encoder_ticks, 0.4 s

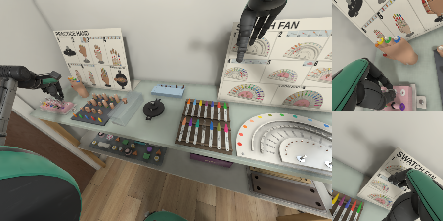R joints 111 17 -69 83 -120 97 -121, 602 4 257, 0 0 -100, 100 0 0, 96, tips 15 -12 123, 21 106 124, 4 106 125, -13 107 122, -28 104 102. L joints -3 55 52 91 39 -77 3, 383 730 71, -4 18 -98, -79 -61 -8, 0, tips 16 -38 124, 16 -55 126, 6 -44 70, -10 -41 62, -21 -39 56. Torso joints 163. Camera 181 37 404, 61 35 -71, 40 -91 -10
3307,2239,1263,2993,686,3150,673,96,15,-12,123,21,106,124,4,106,125,-13,107,122,-28,104,102,2015,2671,2643,3086,2486,1172,2088,0,16,-38,124,16,-55,126,6,-44,70,-10,-41,62,-21,-39,56,163

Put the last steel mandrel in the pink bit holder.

3307,2239,1263,2993,685,3150,673,96,15,-12,123,21,106,124,4,106,125,-13,107,122,-28,104,102,2014,2668,2640,3086,2483,1177,2088,0,17,-42,123,17,-51,125,6,-44,70,-10,-41,62,-21,-39,57,163
